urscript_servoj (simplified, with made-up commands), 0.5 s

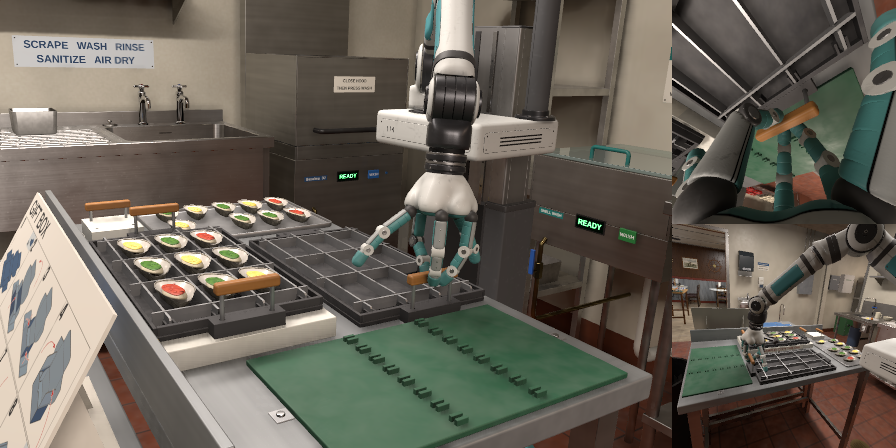R joints -45 48 84 -3 39 -34, 524 458 63, 13 7 -99, 13 99 9, 13, tips 0 -15 146, 111 -36 129, 9 12 149, -8 12 149, -111 -36 130. Torso joints 769. Base. Camera 1187 1079 377, -59 -77 -26, -80 60 3
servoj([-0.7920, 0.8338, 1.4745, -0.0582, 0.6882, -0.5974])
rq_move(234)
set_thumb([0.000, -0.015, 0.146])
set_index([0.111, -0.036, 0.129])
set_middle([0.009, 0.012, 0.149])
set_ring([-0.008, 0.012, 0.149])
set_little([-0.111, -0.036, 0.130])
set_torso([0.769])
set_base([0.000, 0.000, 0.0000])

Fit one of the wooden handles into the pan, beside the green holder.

servoj([-0.7959, 0.8450, 1.4665, -0.0723, 0.6894, -0.5815])
rq_move(233)
set_thumb([0.000, -0.018, 0.145])
set_index([0.112, -0.037, 0.129])
set_middle([0.011, 0.014, 0.149])
set_ring([-0.010, 0.015, 0.149])
set_little([-0.112, -0.036, 0.129])
set_base([0.000, 0.000, -0.0001])
